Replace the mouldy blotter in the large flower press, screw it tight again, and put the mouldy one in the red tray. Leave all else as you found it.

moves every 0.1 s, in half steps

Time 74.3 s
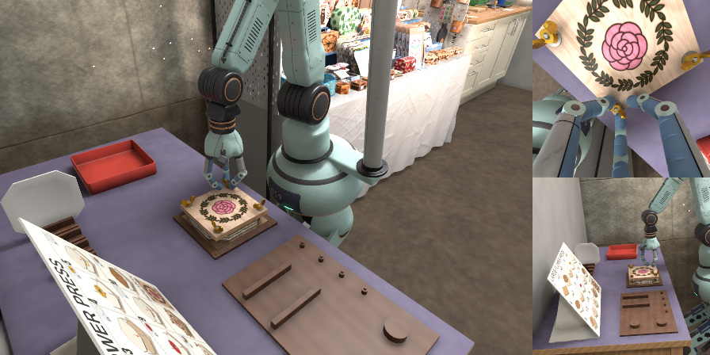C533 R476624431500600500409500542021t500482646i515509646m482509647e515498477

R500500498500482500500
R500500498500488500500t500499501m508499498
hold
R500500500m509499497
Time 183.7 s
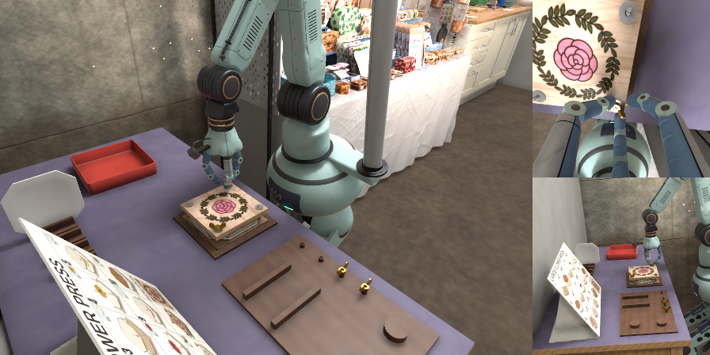C533 R475623433500600500466500594022t500482647i516509646m481508647e516498478

R500500498500480500500m505501499
R500502498500480500500m507501498
R500502500500480500500m508501498
R502500500500480500500m510501497
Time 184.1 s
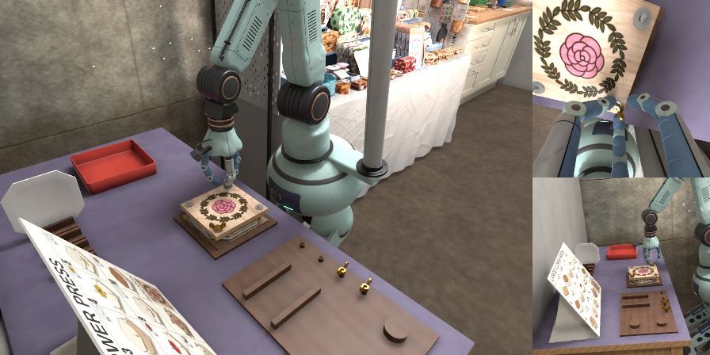C533 R475623432500600500455500589023t500483646i516509646m478508648e516498478

R502502500500480500500m512501497
R502502500500480500500m513501497
R502500500500480500500m514501496
R500500498500480500500t500499500m511501497
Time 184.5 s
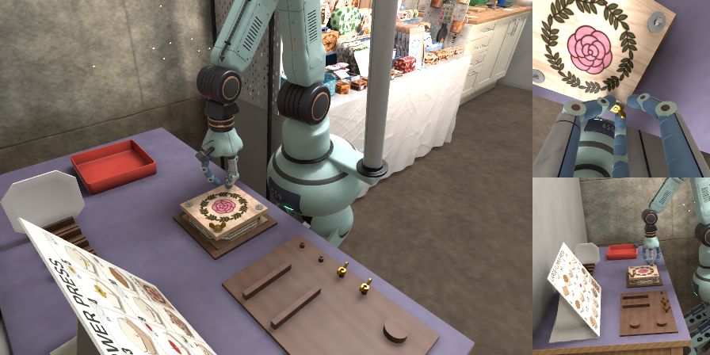C533 R475623432500600500441500581021t500482646i516509646m482509647e516498478

R500500498500480500500
R500500498500480500500m511501496
R501500496500482502500m508500497
R499500496500484502500
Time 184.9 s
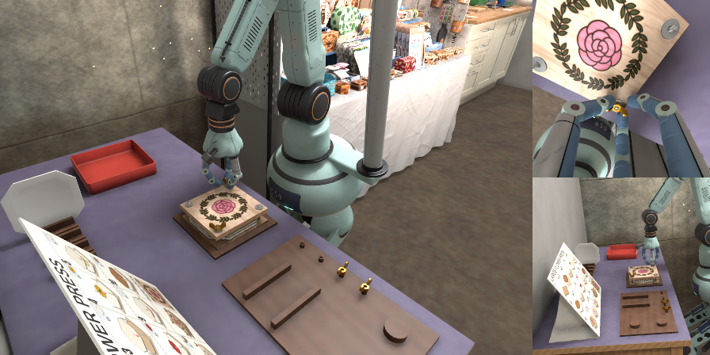C533 R475624432500600500430500572019t500482646i516509646m487510646e516498478

R498498498500488500500
Rm505499498
hold
Rm504499498
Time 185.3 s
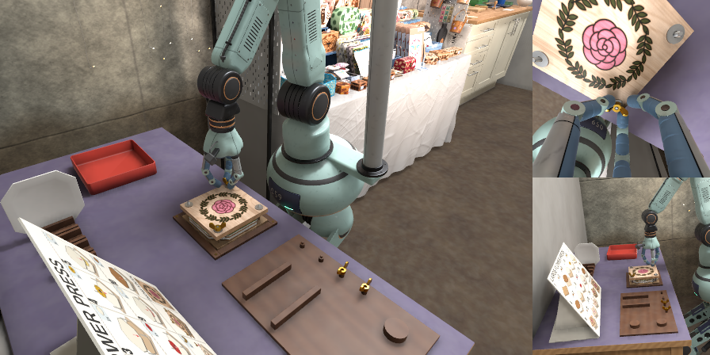C533 R475623432500600500427500568019t500482646i516509646m487510646e516498478

R498500498500498500500m504498498
R500500498498486500500m503498498
R500498500498470500500
R502498498500456500500
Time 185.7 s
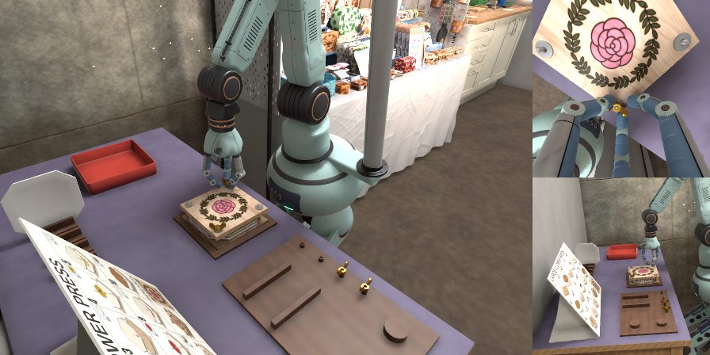C533 R475623432500600499417500556020t500481647i516509646m486509646e516498478

R503500496500448500500t500501500m503498499
R503500496500438500500m502498499
R503500496500428500500
R505500495500418500500t500501500m502498499
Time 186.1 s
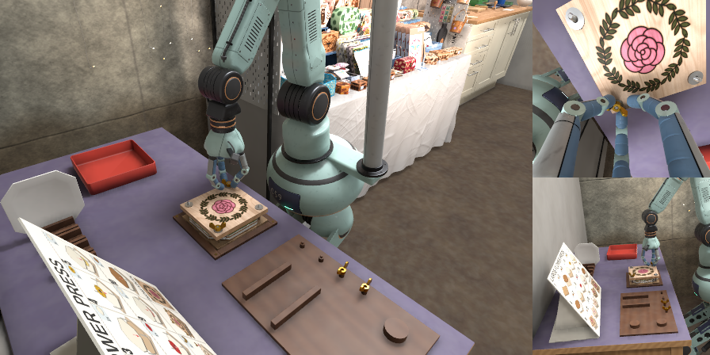C533 R476623431500600500400500510020t500481647i516509646m486509646e516498478

R506500497500410500500
R508500499500400500500m502499499
R508500499500392500500
R508500501502386500500
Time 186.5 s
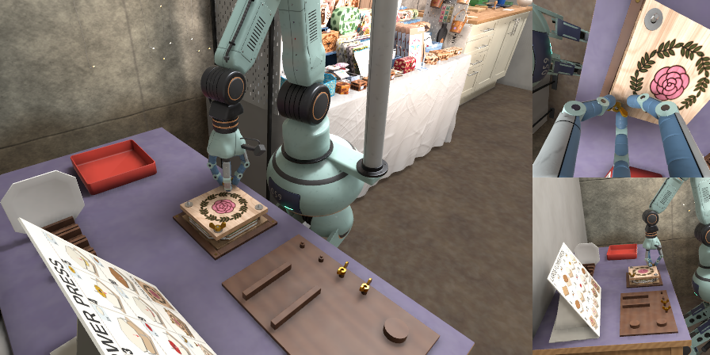C533 R478623430500600500422500438020t500482647i516509646m485509646e516498478

R508500501502384500500m502498499
R508500503500384500500t500501499
R507500505500384500500
R505500507500384500500
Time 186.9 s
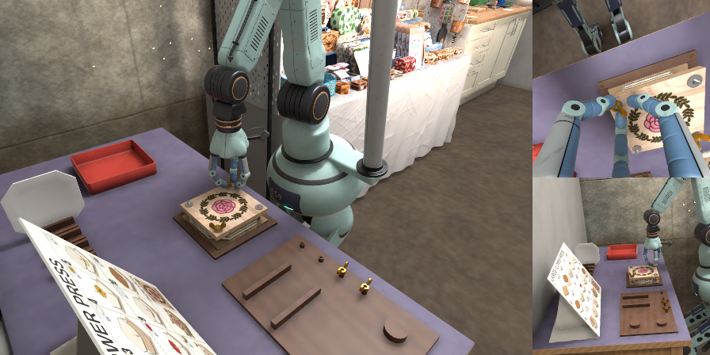C533 R479623431500600500485500401020t500482647i516509646m485508646e517498479

R503500508502382500500m502499500
R501500508502384500500t500501500
R501500508500388500500m502500500
R499498506500412498500
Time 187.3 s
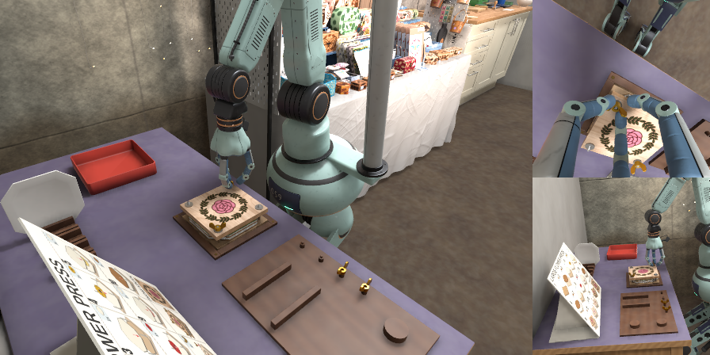C533 R480623433500600500571500430020t500482647i516509646m484508647e518498480

R499500504502444500500
R500500502502474500500m502500499
R500500500500492500500
R500500500
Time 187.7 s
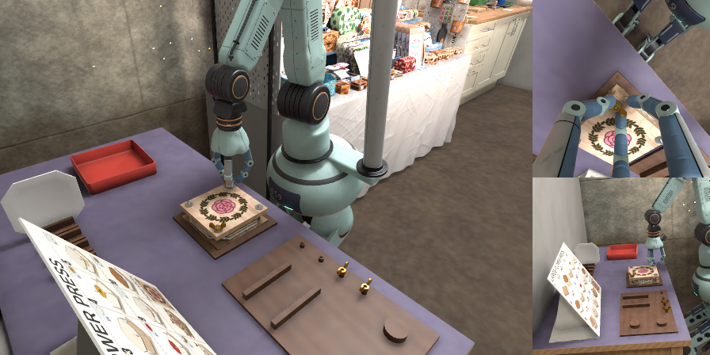C533 R479623433500600500583500444020t500482647i516509646m484508647e518498480

Rm502501499
Rt500498500i502501500m500502499
Rm499502499
R502502502t500495500i504502500m497504499
R504504501t500495500m497503500
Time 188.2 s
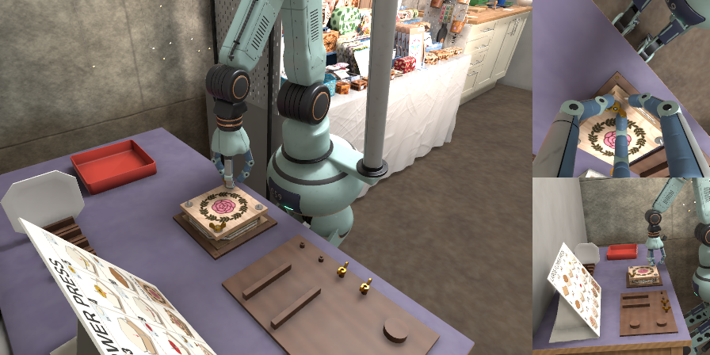C533 R480624434500600500582500443026t500479647i518511646m482511646e518498480

R504504499t500494500i504502500m495504500
R504502497i503502500m496502501
R503502494t500496500i505503500m495502501
R499502490t500497500
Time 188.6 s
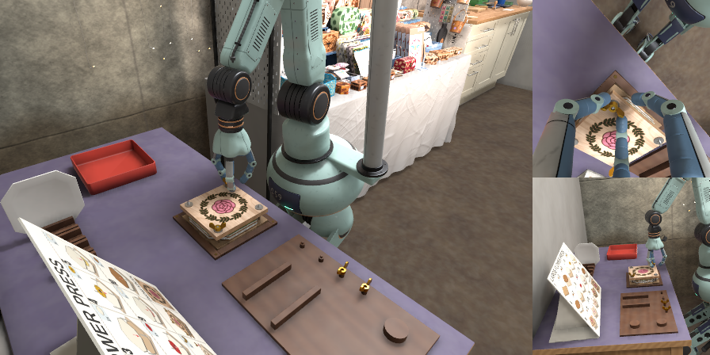C533 R480624433500600500582500443037t500473647i523513646m478514647e518498480

R496500485t500495500i505503500m495502500
R493500479
R494500471t500496500i503502500m496502500
R503500466
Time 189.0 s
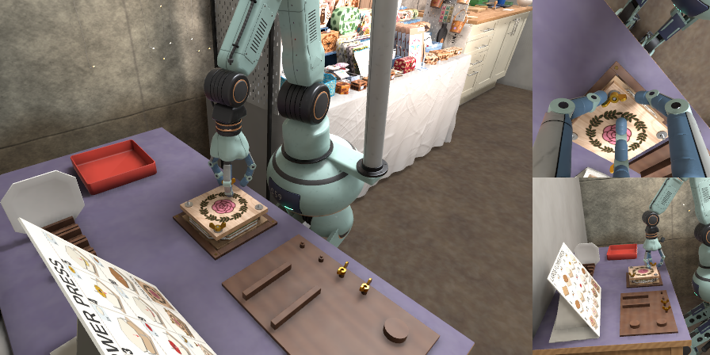C533 R480624429500600501582500443046t500468647i526515646m474515646e515498477

R515500464t500498500
R526500471500504500500
R533500482498512500500t500503499
R534500501498516500500t500505499
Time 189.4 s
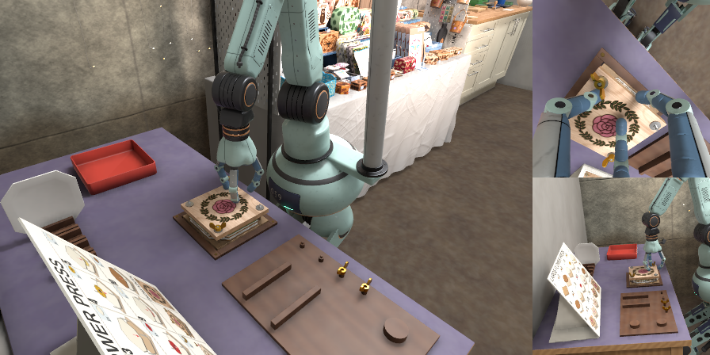C533 R485624423500600500579500439051t500463647i527516646m473516647e514499476

R530500518500514500500t500504498i498499499m502498499
R518500531500514500500t500511497i489494496m511494496
R505500539500516498500t500515495i482489492m519489492
R487500537500516498500t500513496i483490493m518490493
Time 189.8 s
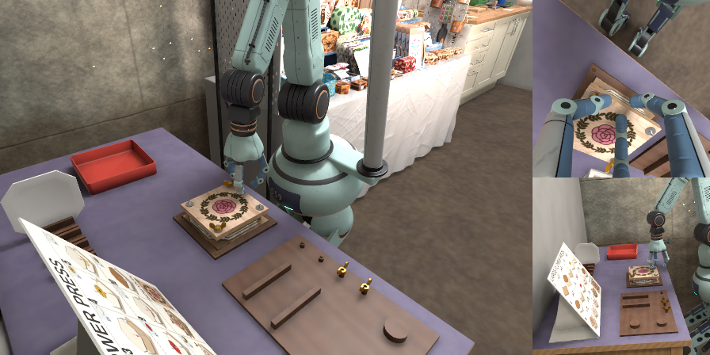C533 R488624429500600500572500431021t500479642i515509642m485509642e517498481

R472502527500516500500t500491503i509505503m491505503
R462500511500516500500t500483506
R460500497500516500500t500479507
R464502481500516500500t500485504m493504502
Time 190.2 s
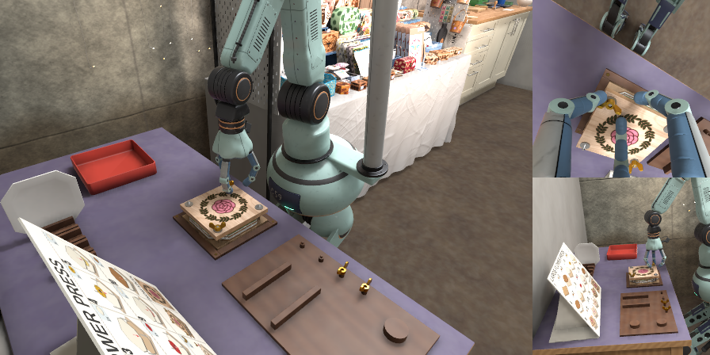C533 R480624430500600500563500423047t500465647i526515646m474515646e517498479

R472500468500516500500i502501501
R487500462500514500500
R505500462500514500500t500504499
R518500470500514500500t500507498
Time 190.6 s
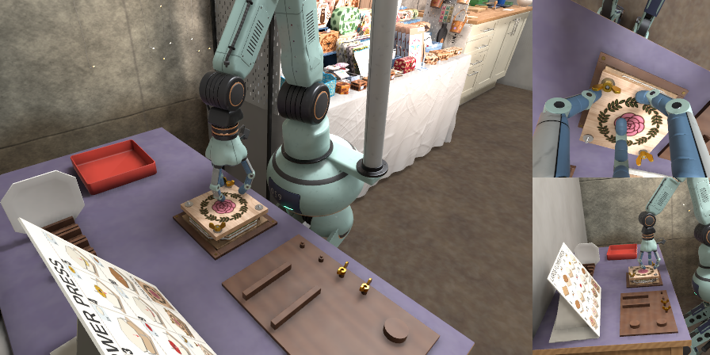C533 R479624423501600500554500416054t500458649i527516647m473516646e513499474

R527498479500516502500t500509498
R531500494500516500500t500515497
R532500504498514498500t500522497
R524500505498510498500t500528495
